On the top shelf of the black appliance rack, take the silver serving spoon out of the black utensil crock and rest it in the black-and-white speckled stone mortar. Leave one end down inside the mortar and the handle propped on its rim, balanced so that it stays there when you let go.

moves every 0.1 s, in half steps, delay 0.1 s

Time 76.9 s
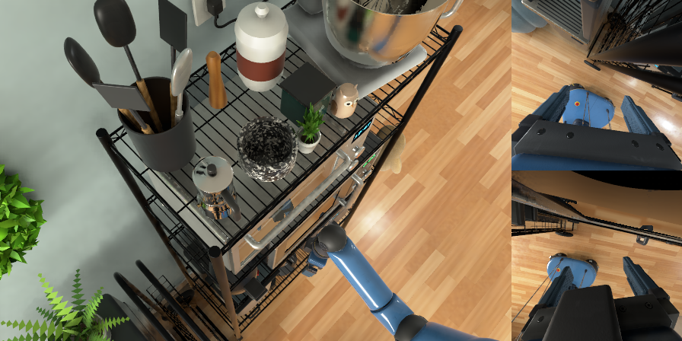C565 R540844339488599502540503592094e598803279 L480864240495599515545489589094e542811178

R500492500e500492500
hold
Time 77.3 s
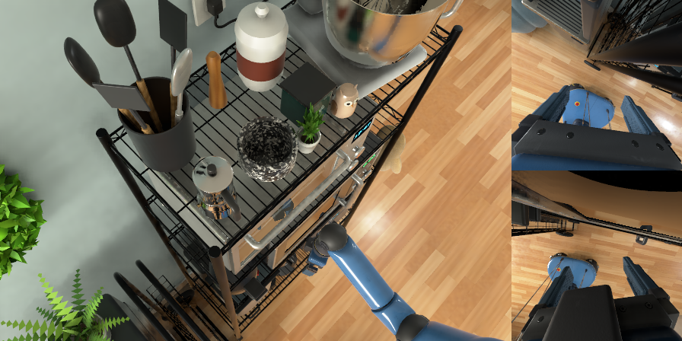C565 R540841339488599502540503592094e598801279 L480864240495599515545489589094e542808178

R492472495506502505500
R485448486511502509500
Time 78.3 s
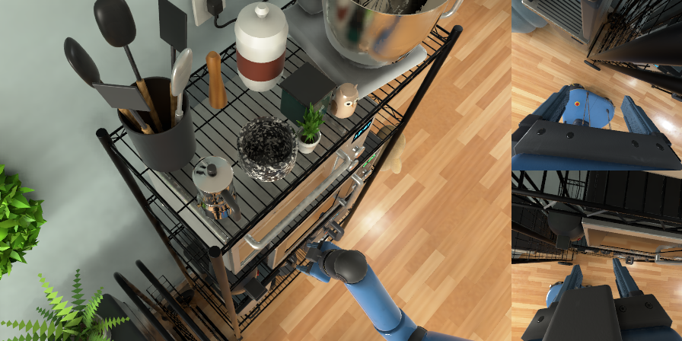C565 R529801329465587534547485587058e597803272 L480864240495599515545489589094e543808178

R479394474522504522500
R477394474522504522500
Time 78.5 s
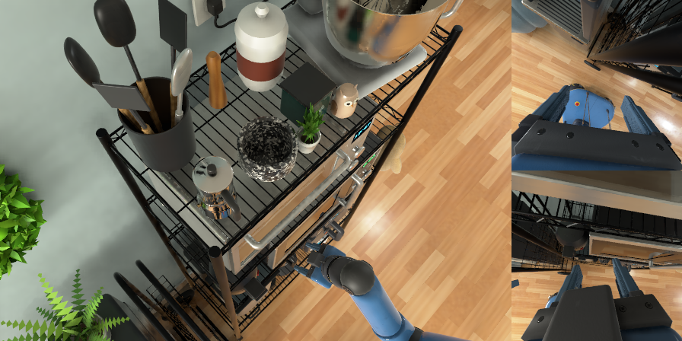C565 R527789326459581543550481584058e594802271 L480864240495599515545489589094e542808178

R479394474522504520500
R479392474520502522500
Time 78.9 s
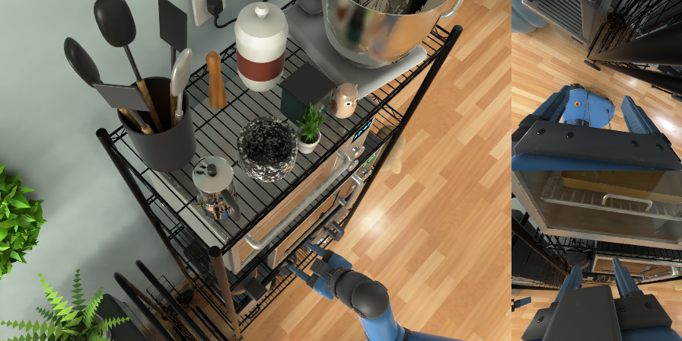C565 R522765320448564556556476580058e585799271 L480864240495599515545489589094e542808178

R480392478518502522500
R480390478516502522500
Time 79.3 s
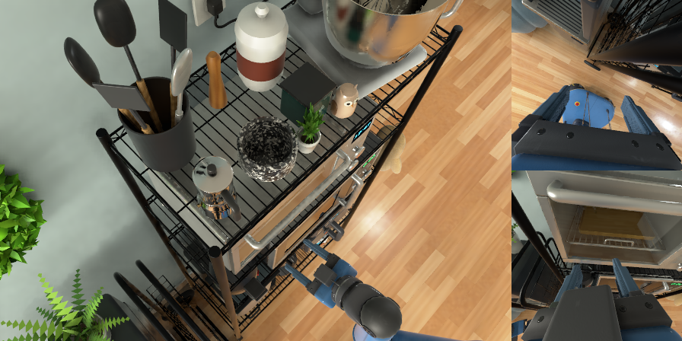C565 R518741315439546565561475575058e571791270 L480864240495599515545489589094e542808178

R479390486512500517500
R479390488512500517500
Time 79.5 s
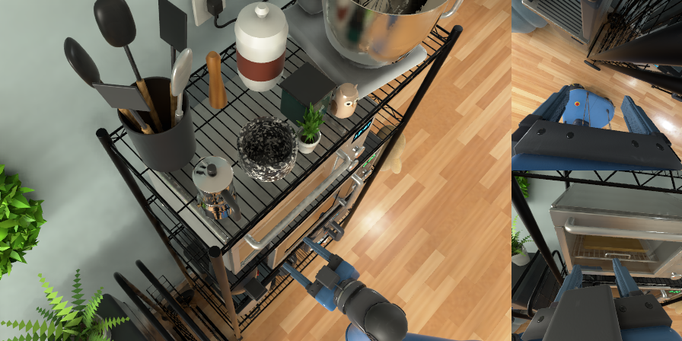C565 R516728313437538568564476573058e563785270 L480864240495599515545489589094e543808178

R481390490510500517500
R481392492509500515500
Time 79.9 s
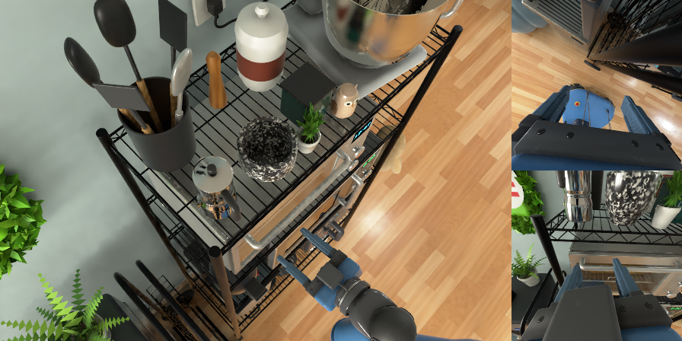C565 R511704311433525570567478571058e548769270 L480864240495599515545489589094e543808178

R480392500505498511500
R479394504503496510500
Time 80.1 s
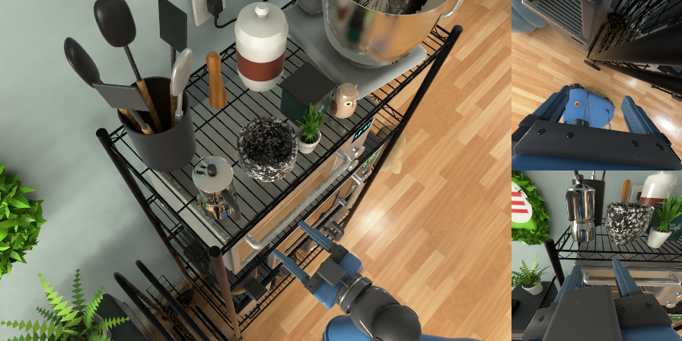C565 R509691310432520570567479571058e542759271 L480864240495599515545489589094e543808178

R477394510501494508500
R472396515499494506500
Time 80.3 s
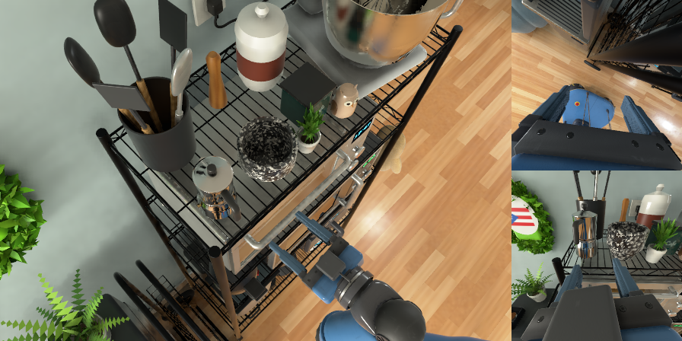C565 R506679311430517569567481572058e538749272 L480864240495599515545489589094e543808178

R467402525498494502500
R464410537494492497500
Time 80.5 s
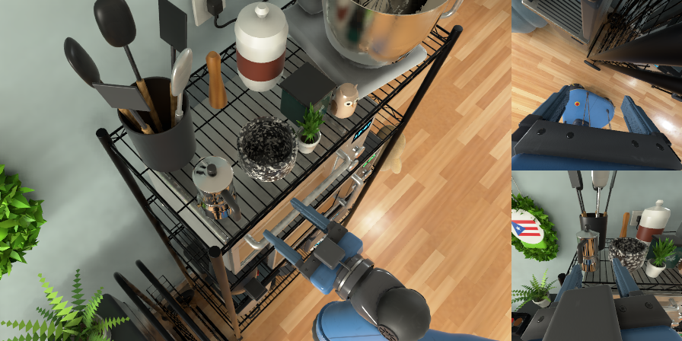C565 R503668312428516568566483573058e535738275 L480864240495599515545489589094e543808178

R457420548490488495500
R452432557487488493500
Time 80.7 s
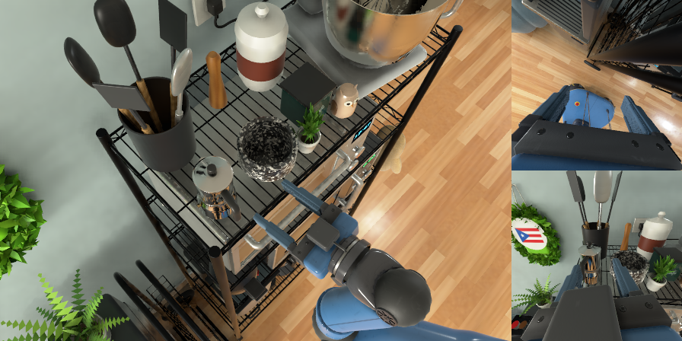C565 R499657316427518566563483576058e535726280 L480864240495599515545489589094e543808178

R451442567483486490500
R452452574481484488500
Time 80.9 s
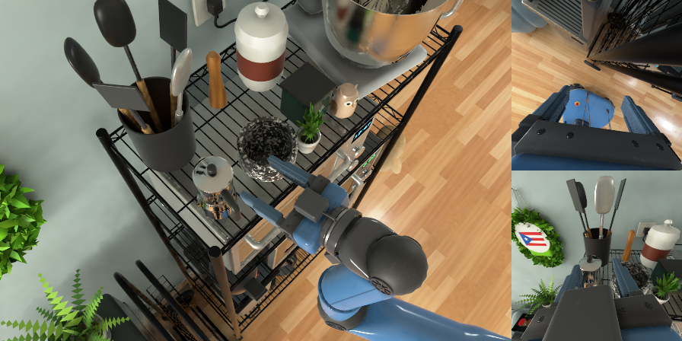C565 R493650322425524561560485579058e537715287 L480864240495599515545489589094e543808178

R456464576479484488500
R461472572477482488500
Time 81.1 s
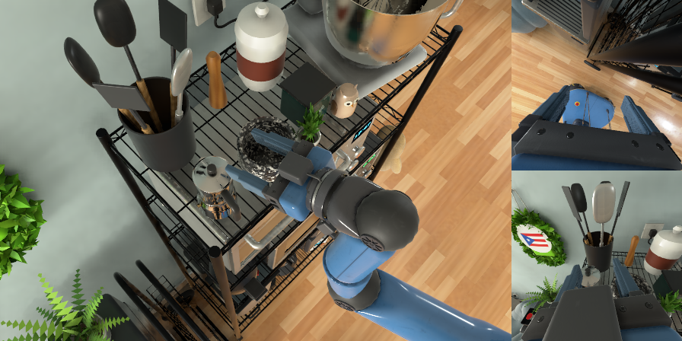C565 R489645329423530556556488582058e541704294 L480864240495599515545489589094e543808178

R470480561479484490500
R481488546482488494500
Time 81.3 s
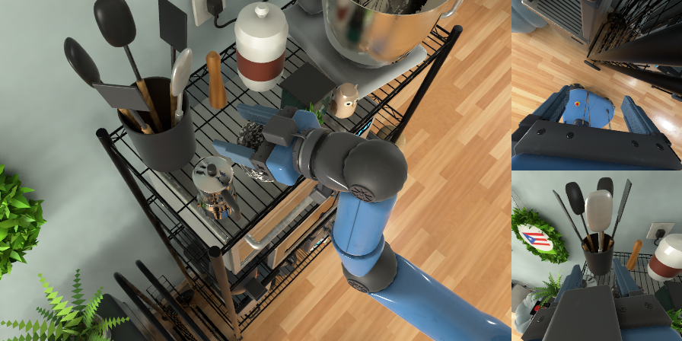C565 R483641339421541546548494587058e547693300 L480864240495599515545489589094e543808178

R489494527490492497500
R495498510496496500500
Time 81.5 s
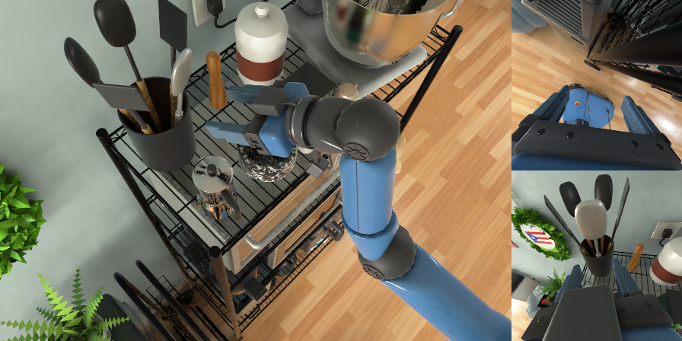C565 R481639344421546540544499590058e552686303 L480864240495599515545489589094e543808178

R498502502
hold
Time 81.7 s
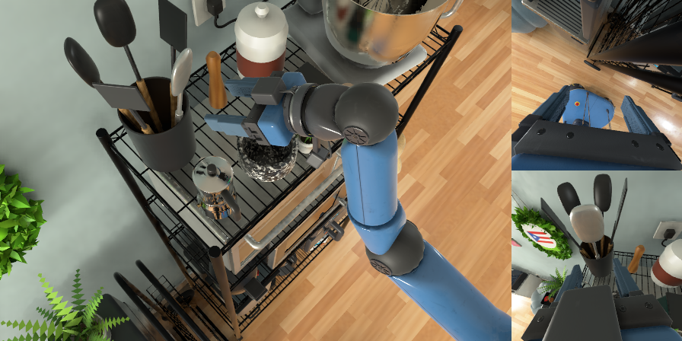C565 R481639346420547538543500590058e554683303 L480864240495599515545489589094e543808178

hold
hold
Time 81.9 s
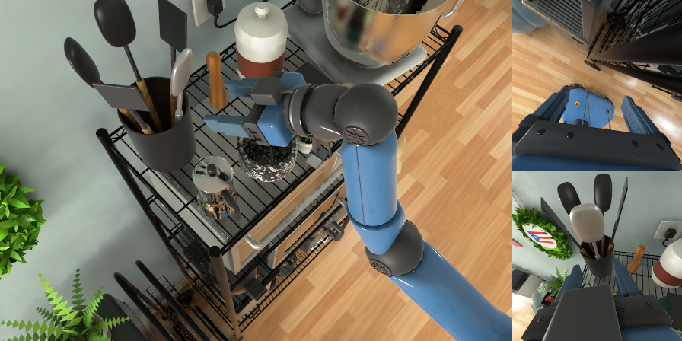C565 R480639346420547537542500591058e554684303 L480864240495599515545489589094e543808178

R483508508502500502500
R464516516504498504500
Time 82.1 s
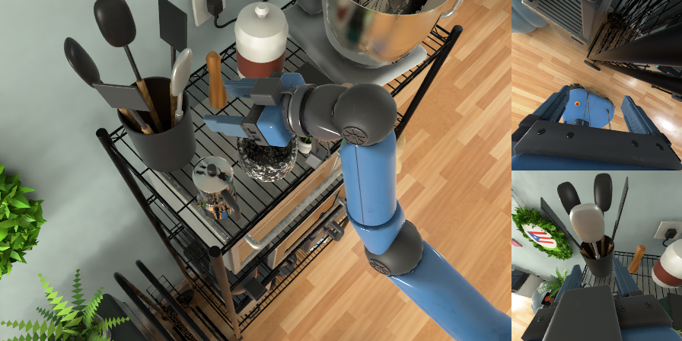C565 R480639346420547537542500591058e554684303 L480864240495599515545489589094e543808178

R447524523503498506500
R437530528501498506500
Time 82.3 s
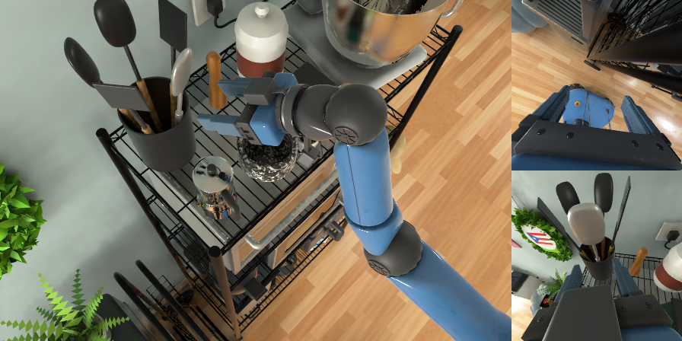C565 R476641348419545538542500591058e553685303 L480864240494599515545489589094e543808178

R439530526502500504500
R450524521
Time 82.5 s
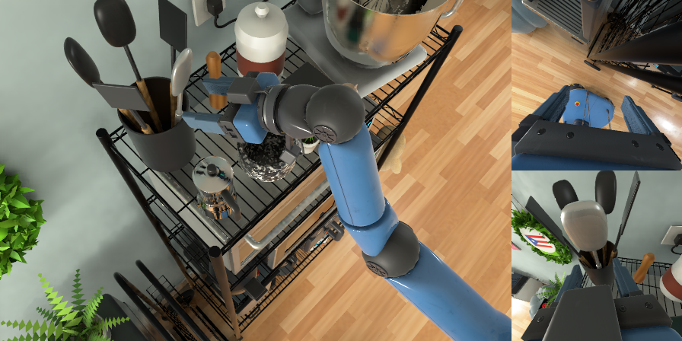C565 R469644351418543537541500591058e553686303 L480864240495599515545489589094e543808178

R464518516
R477512512
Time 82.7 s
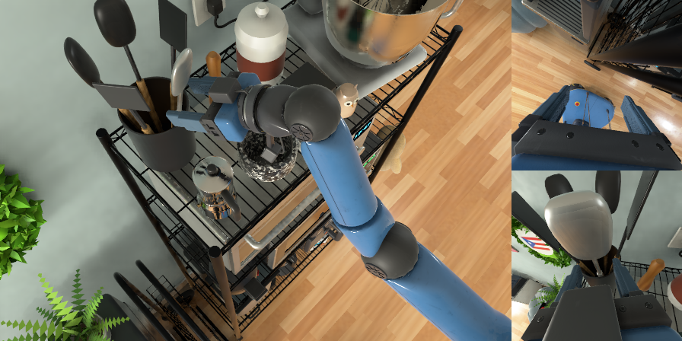C565 R464647353418543538541500591058e552685302 L480864240495599515545489589094e543808178

R489504505
R498500502
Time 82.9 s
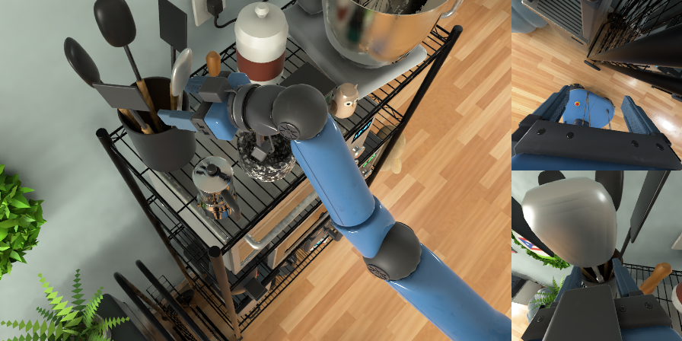C565 R460649355418543538542500591058e553683301 L480864240495599515545489589094e542808178

hold
hold
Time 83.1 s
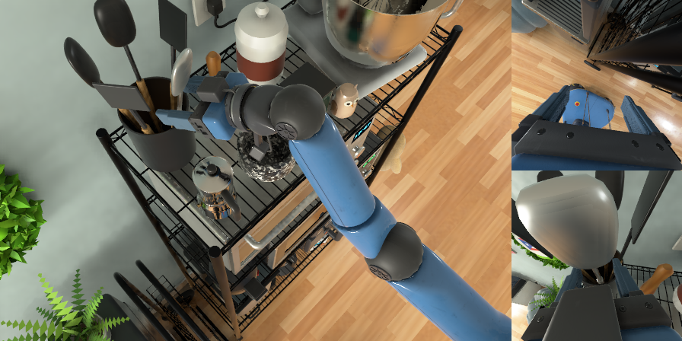C565 R460649355418542538542500591058e553682301 L480864240495599515545489589094e543808178

R500500500500500500460
R500500498500500500460
R502498498500500500460
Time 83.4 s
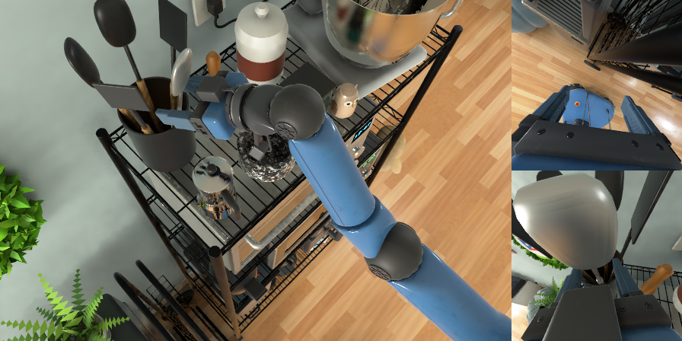C565 R460649355418542538542500591058e553683301 L480864240495599515545489589094e543808178

hold
R500498500500500500460
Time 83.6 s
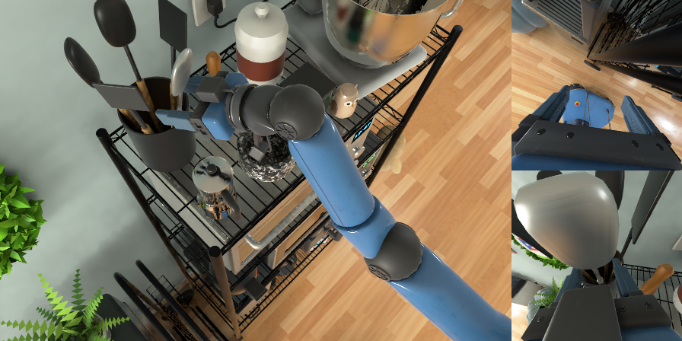C565 R460649355418542538542500591053e553683301 L480864240495599515545489589094e543808178

R500500500500500500462
hold
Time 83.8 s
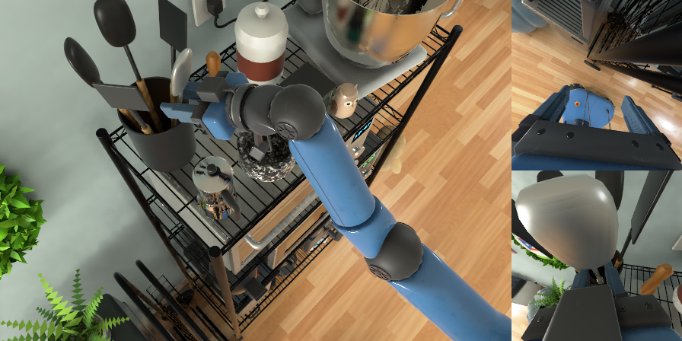C565 R460649355418542538542500591024e553682301 L480864240495599515545489589094e543808178

hold
hold
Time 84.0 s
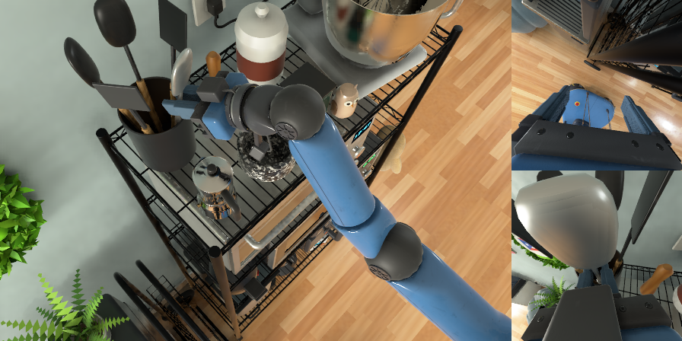C565 R460649355418542538542500591018e553683301 L480864240495599515545489589094e543808178

hold
R502488498502500502500
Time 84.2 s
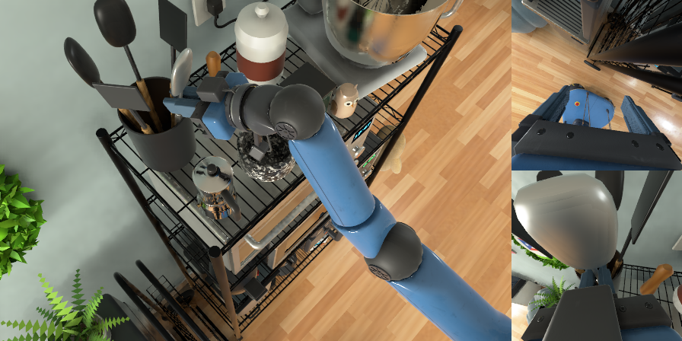C565 R460649355418542538542500591011e553683301 L480864240495599515545489589094e543808178

R506470497502500504500
R513448493503500506500
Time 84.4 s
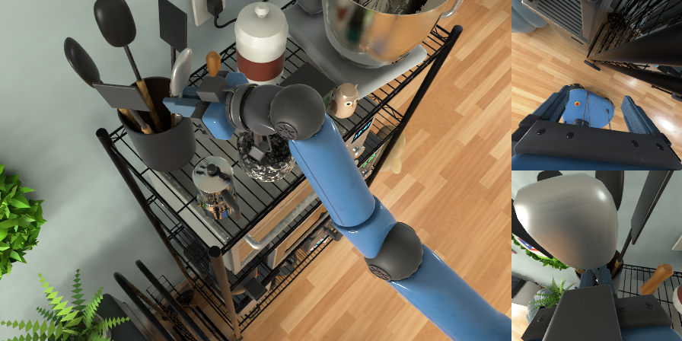C565 R460648355417542538542500591011e553682301 L480864240495599515545489589094e543808178

R521428490505500511500
R529416487507500515500
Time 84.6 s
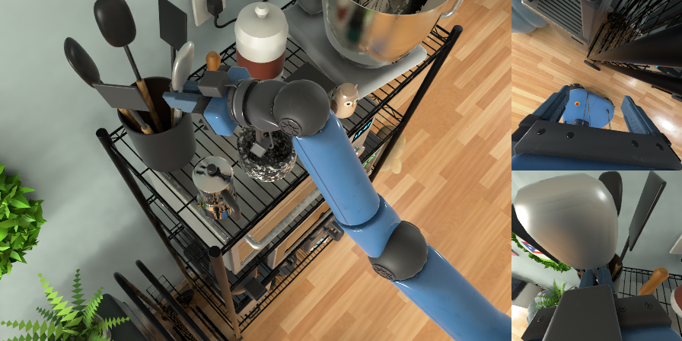C565 R461643355417539538542500591011e554678300 L480864240495599515545489589094e542808178

R536412484508500519500
R542412482510500523500
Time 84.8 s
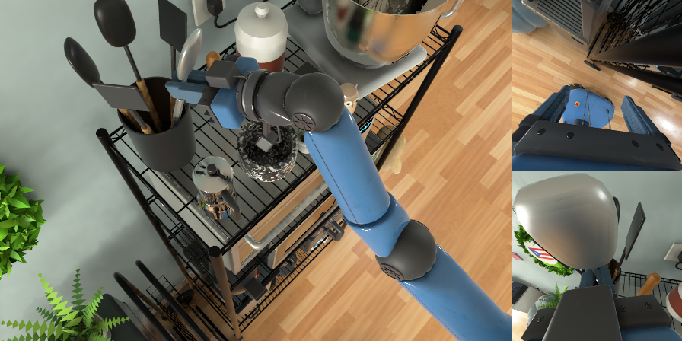C565 R464634353415534539542500591011e556675299 L480864240495599515545489589094e542808178

R548414481512500525500
R556424480512498525500
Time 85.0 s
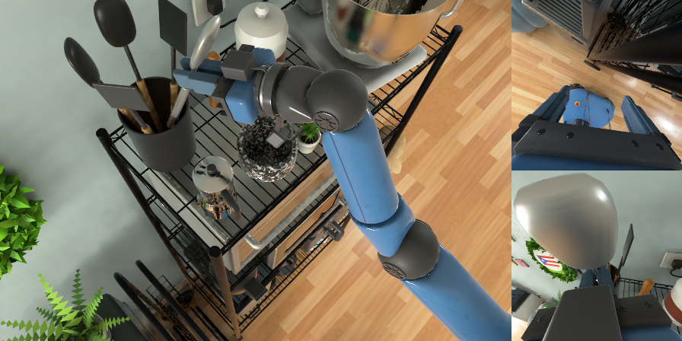C565 R469624351412525540542500591011e556675300 L480864240495599515545489589094e543808178

R568436479510496523500
R582456480508496517500
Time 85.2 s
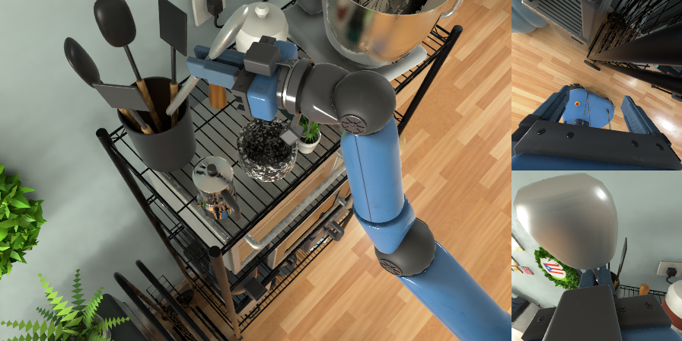C565 R473617349410517541542500591011e556678302 L480864240495599515545489589094e543808178

R594480481505494511500
R598502484501494506500
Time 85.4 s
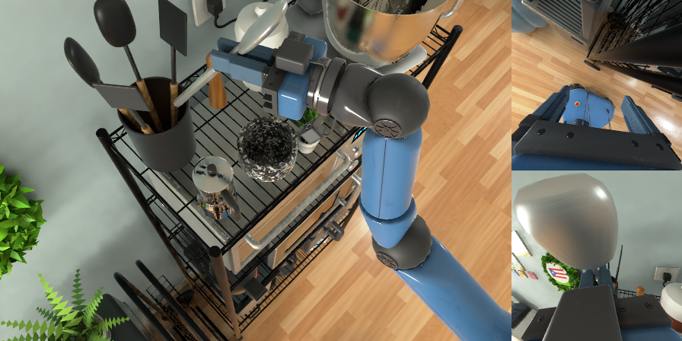C565 R481611347409508540540500591011e557682306 L480864240495599515545489589094e542808178

R596514488500494502500
R592526487500494500500
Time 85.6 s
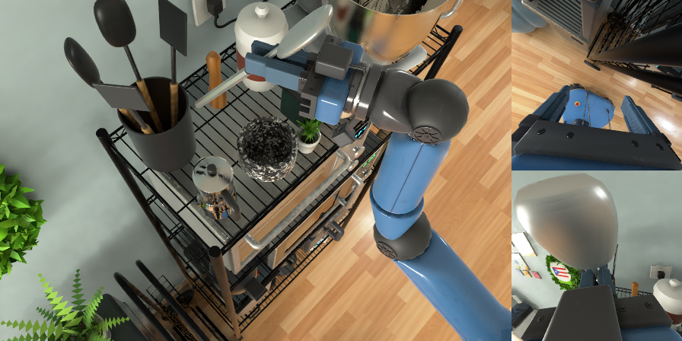C565 R495610344408503538538500592011e560686312 L480864240495599515545489589094e542808178

R586536487502494500500
R578546488
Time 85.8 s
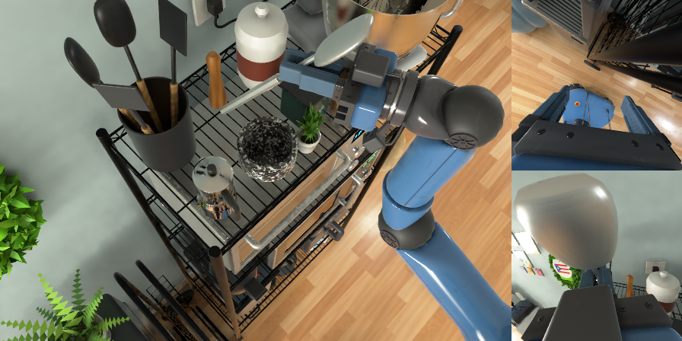C565 R505612343407502536536500593011e564691317 L480864240495599515545489589094e543808178

R572552487500498500500
R562550488
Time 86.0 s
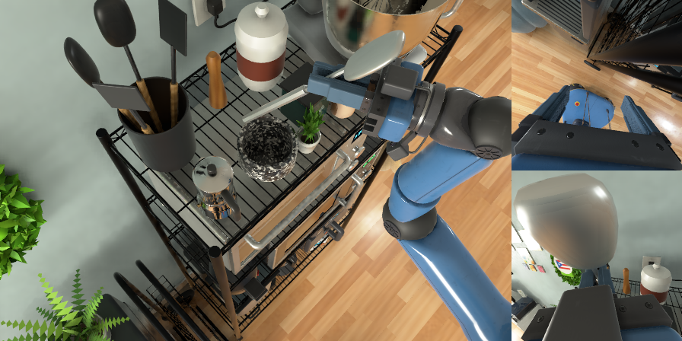C565 R514617341406502535535499594011e568696323 L480864240495599515545489589094e543808178

R547542491500500500500
R529528493
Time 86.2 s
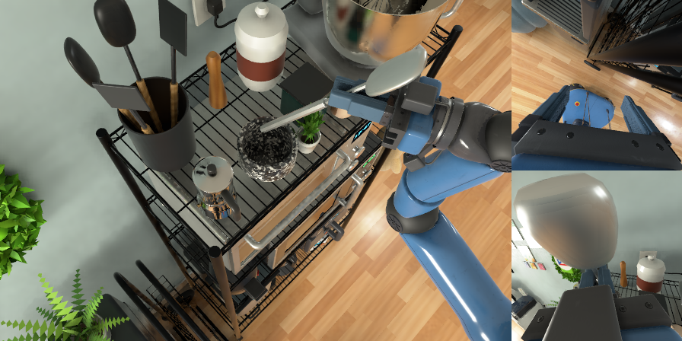C565 R521623340406501535535499594011e572702327 L480864240495599515545489589094e543808178

R510512497
hold
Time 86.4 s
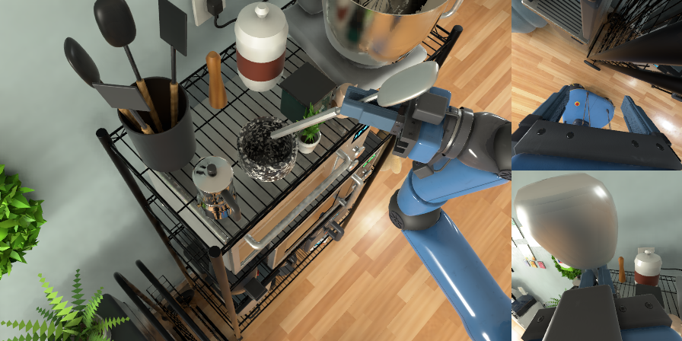C565 R525626339406501535535499594011e574705329 L480864240495599515545489589094e543808178

R498500500
hold
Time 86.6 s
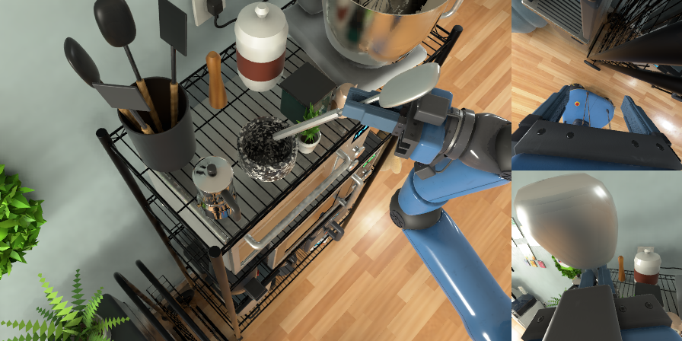C565 R525627339406501535535499594011e574705329 L480864240495599515545489589094e543808178

R500510500500500502500
R496526500500500504500
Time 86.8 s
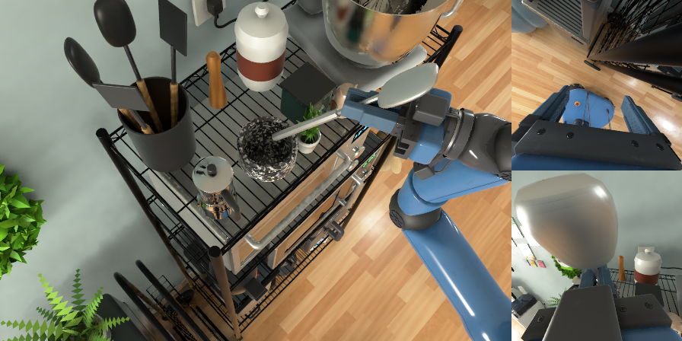C565 R525627339406501535535499594011e574705329 L480864240495599515545489589094e543808178

R490546503501500506500
R485566505503500508500
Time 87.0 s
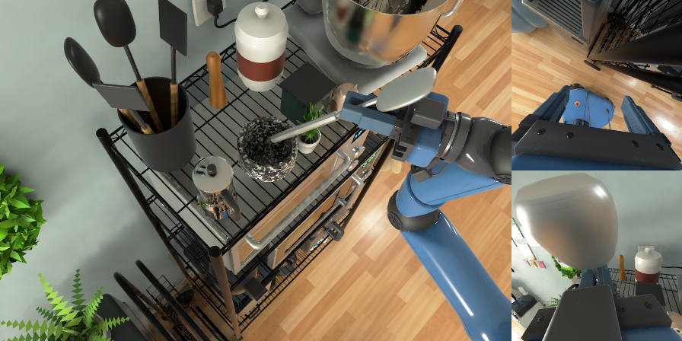C565 R525630339406500535535500594011e573709329 L480864240495599515545489589094e542808178

R484576502503500508500
R484578502501498508500
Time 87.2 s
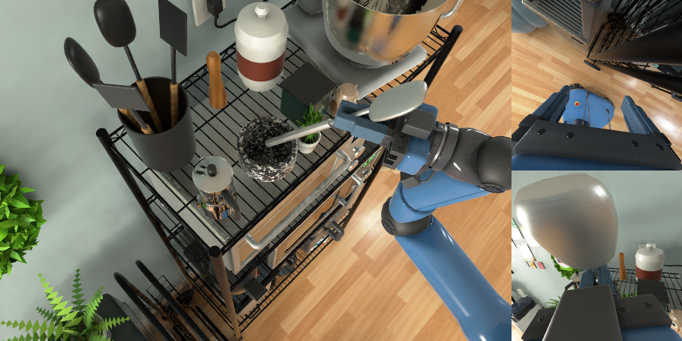C565 R523637340406496535535500594011e572718329 L480864240495599515545489589094e543808178

R486566503501498506500
R490546501502500504500
